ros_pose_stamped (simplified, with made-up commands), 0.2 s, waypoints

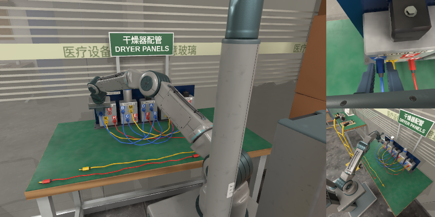R 784 274 105, 50 -6 -86, -14 -99 -1, 20. Camera -305 373 535, 85 -38 -36, -40 -91 1
pose: {position: {x: 0.7837, y: 0.2742, z: 0.1049}, orientation: {x: 0.963, y: -0.067, z: 0.262, w: 0.013}}
gripper: {position: 0.0196}

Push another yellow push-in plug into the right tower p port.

pose: {position: {x: 0.7425, y: 0.2833, z: 0.1307}, orientation: {x: 0.964, y: 0.005, z: 0.266, w: -0.005}}
